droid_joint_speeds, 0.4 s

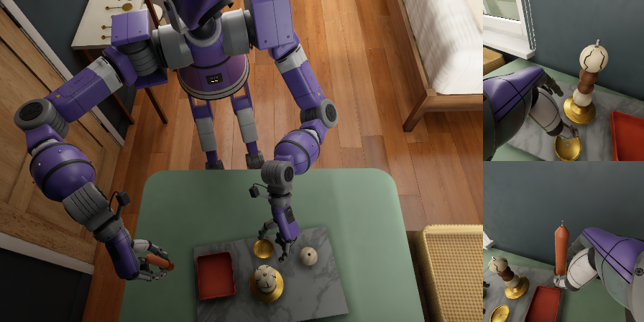R joints 120 59 -90 91 -93 44 -124, 630 -208 1076, 9 56 -82, 99 -16 0, 12, tips 15 28 124, 16 65 125, 7 45 62, -11 43 56. L joints 61 24 -42 102 13 -71 89, 609 58 908, 29 -50 -81, -86 -50 0, 46, tips 15 -6 125, 15 -89 126, 6 -43 74, -10 -40 65. Torso joints 435. Base. Camera 813 16 1828, -48 1 -88, 19 98 -9

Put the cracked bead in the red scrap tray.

[0.00, 0.00, 0.00, 0.00, 0.00, 0.00, 0.00, 1.00, 0.000, 0.000, 0.000, 0.000, 0.000, 0.000, 0.000, 0.000, 0.000, 0.000, 0.000, 0.000, 0.53, -0.18, 0.10, -0.30, 0.26, -0.27, -0.19, 0.50, 0.000, 0.014, 0.000, 0.000, -0.009, -0.003, 0.000, 0.001, 0.004, 0.000, 0.001, 0.004, -0.001, 0.000, 0.000, 0.000]
